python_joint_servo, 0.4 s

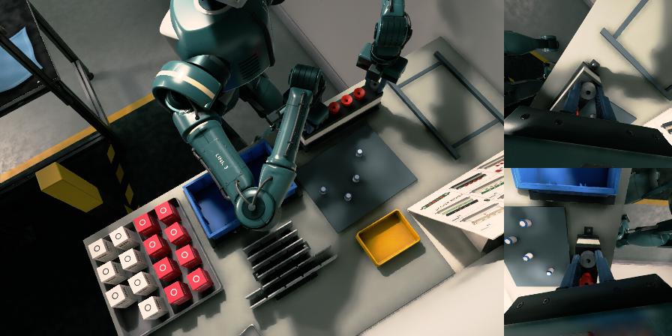R joints 85 36 -75 133 95 -101 -154, 296 -99 116, 0 0 -100, -95 32 0, 27. L joints 96 30 -89 105 96 -92 155, 424 84 116, 0 0 -100, 99 -16 0, 27. Torso joints 356. Base. Camera 479 -546 1028, -26 28 -92, 89 43 -13
right.servo_j([1.486, 0.620, -1.317, 2.315, 1.661, -1.767, -2.692])
right.gripper.move(0.027)
left.servo_j([1.677, 0.525, -1.558, 1.827, 1.678, -1.614, 2.714])
left.gripper.move(0.027)
torso.move(0.356)
base.move(0.000, 0.000, 0.000)

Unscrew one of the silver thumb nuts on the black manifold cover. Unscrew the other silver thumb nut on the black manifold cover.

right.servo_j([1.486, 0.626, -1.310, 2.312, 1.670, -1.765, -2.698])
right.gripper.move(0.042)
left.servo_j([1.676, 0.521, -1.559, 1.823, 1.677, -1.614, 2.713])
left.gripper.move(0.042)
